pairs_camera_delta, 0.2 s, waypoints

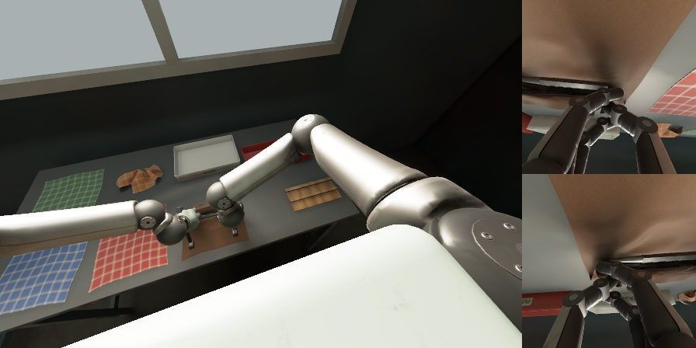R -127 135 737, -17 8 98, -95 25 -19, 0, tips 0 3 141, 23 -8 140, 0 17 150, -23 -12 140. L -287 174 712, -17 7 98, -95 26 -18, 0, tips 0 0 141, 23 10 141, 0 -13 150, -23 11 140. Base. Head -18 54. Camera 1544, 0 -59 -81

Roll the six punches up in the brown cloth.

R: position x=+3 y=+6 z=+0 rotation rx=+1.5 ry=-0.4 rz=+0.3 thumb thumb_x=+0 thumb_y=+16 thumb_z=-11 index index_x=+0 index_y=+0 index_z=+0 middle middle_x=+0 middle_y=-25 middle_z=-10 ring ring_x=+0 ring_y=+0 ring_z=-1 | L: position x=+1 y=+6 z=+0 rotation rx=+1.5 ry=-0.3 rz=+0.3 thumb thumb_x=+0 thumb_y=-16 thumb_z=-11 index index_x=+0 index_y=+0 index_z=+0 middle middle_x=+0 middle_y=+26 middle_z=-12 ring ring_x=+0 ring_y=+0 ring_z=+0 | base forward=+0 left=+0 turn_left=+0.0
